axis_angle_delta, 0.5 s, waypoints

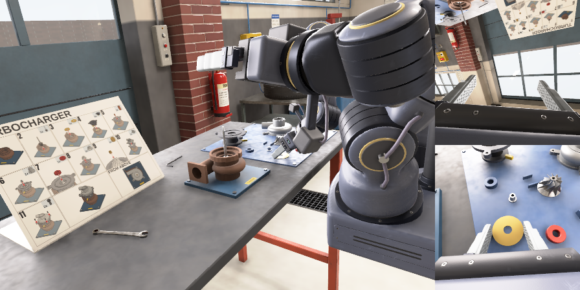R 409 -119 16, 72 -20 -67, -26 -96 0, 56. L 213 386 351, 94 -34 -7, 35 90 27, 110. Base. Camera -55 775 394, 61 -73 -32, -78 -61 -10

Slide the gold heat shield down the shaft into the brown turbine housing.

right position: 1.6 4.8 9.0; rotation: 0.00 0.02 1.00 10.2; gripper: 5.3
left position: 0.0 0.0 0.0
base: 0.0 0.0 0.0
